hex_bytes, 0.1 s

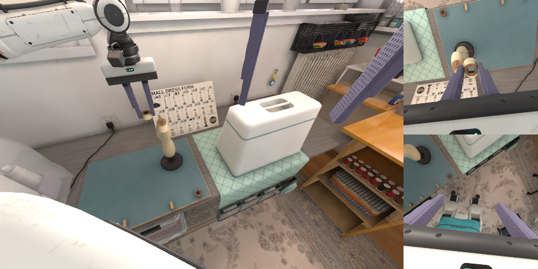R 138 116 187, 0 100 0, 94 0 -35, 128. L -195 278 391, 0 100 0, -93 0 -36, 33. Base. Camera 632, 0 70 71, 100 0 0

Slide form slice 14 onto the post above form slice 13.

8008008008008008000007DB7AE800800800800C6A800800800
